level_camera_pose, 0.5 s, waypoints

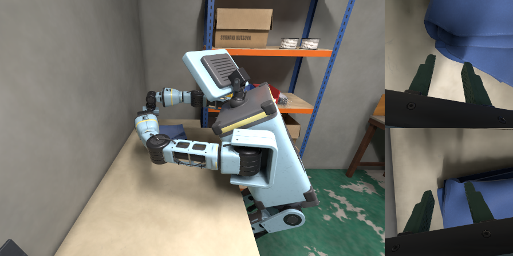R -305 581 1249, -18 96 21, 95 12 28, 44. L -239 601 967, 4 97 24, 95 -11 29, 38. Base. Camera 676, 1 45 89, 100 -1 0
R424645562482596521595512528044 L440650492504597524595489529038 B500500500

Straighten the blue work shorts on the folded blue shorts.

R428635561480596521595514528050 L447640492496598521596497529049
